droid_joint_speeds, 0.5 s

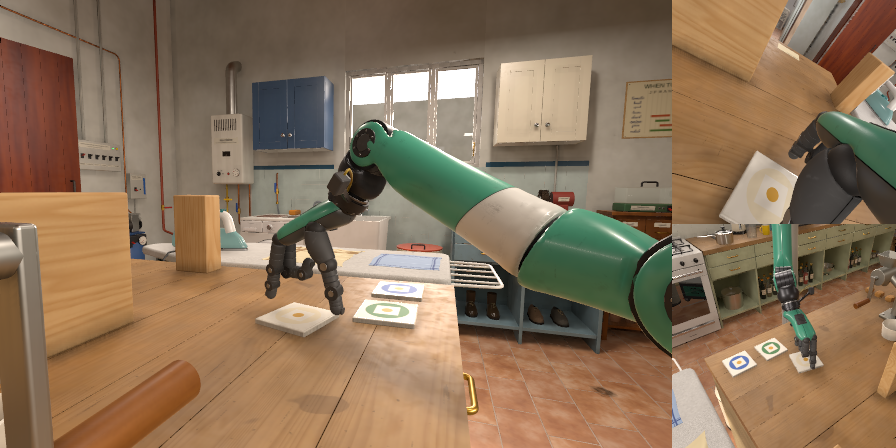R joints -11 16 101 12 -81 -17, 666 180 42, 1 1 -100, 86 51 1, 80, tips 21 -10 153, 21 126 154, 9 54 93. Camera 146 391 216, 88 -46 -10, -47 -88 1

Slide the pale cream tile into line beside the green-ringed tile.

[-0.02, 0.00, -0.03, -0.01, 0.03, 0.02, 0.33, 0.000, 0.000, 0.000, 0.000, 0.000, 0.000, 0.000, 0.000, 0.000]
